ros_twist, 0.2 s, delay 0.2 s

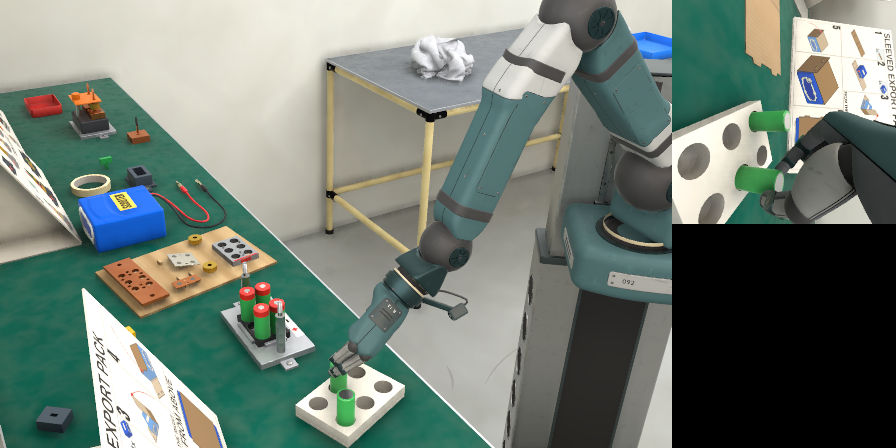R 337 -461 70, -19 -55 -81, 94 -33 0, 10, tips 15 28 124, 16 63 125, 6 43 67. Base. Camera 1190 -342 776, -87 -13 -48, -15 99 1

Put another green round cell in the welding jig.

twist: {linear: {x: -0.003, y: 0.000, z: 0.159}, angular: {x: 0.00, y: 0.00, z: 0.00}}
gripper: {position: 0.000}
thumb: {thumb_x: 0.000, thumb_y: 0.000, thumb_z: 0.000}
index: {index_x: 0.000, index_y: 0.000, index_z: 0.000}
middle: {middle_x: 0.000, middle_y: 0.000, middle_z: -0.007}
cmd_vel: {linear: {x: 0.000, y: 0.000}, angular: {z: 0.00}}
